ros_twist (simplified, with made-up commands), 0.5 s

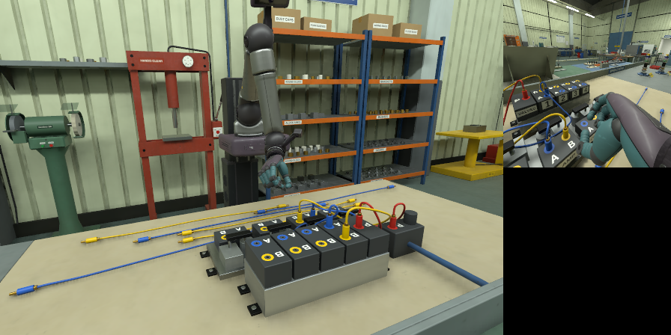R 535 -72 947, 65 11 -76, 47 -84 28, 10, tips 18 29 107, 17 65 108, 7 43 74, -10 40 66, -21 39 60. Base. Camera 1193 -436 1212, -90 35 -25, 37 93 -3

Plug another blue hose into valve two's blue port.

twist: {linear: {x: -0.066, y: -0.010, z: -0.016}, angular: {x: -0.47, y: 0.43, z: 0.31}}
gripper: {position: 0.010}
thumb: {thumb_x: 0.000, thumb_y: 0.000, thumb_z: 0.000}
index: {index_x: 0.000, index_y: 0.000, index_z: 0.000}
middle: {middle_x: 0.000, middle_y: 0.000, middle_z: 0.000}
ring: {ring_x: 0.000, ring_y: 0.000, ring_z: 0.000}
little: {little_x: 0.000, little_y: 0.000, little_z: 0.000}
cmd_vel: {linear: {x: 0.000, y: 0.000}, angular: {z: 0.000}}
